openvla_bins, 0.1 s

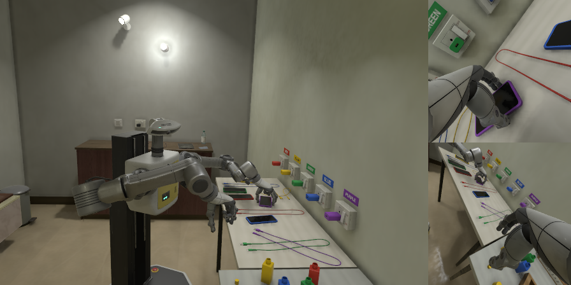R 25 292 1042, 3 97 25, 77 -18 62, 66, tips 12 10 134, 26 91 136, 7 92 135, -11 43 71. L 307 356 1736, 2 93 36, -98 -5 19, 72, tips 12 -8 134, 26 -97 136, 7 -97 135, -11 -47 60. Base. Camera 690, 4 -98 -19

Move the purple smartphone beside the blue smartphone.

128 128 128 128 128 128 160 128 128 128 128 128 128 128 128 128 128 128 128 128 128 128 128 128 128 203 128 132 128 128 124 128 128 126 128 128 129 130 128 128 128
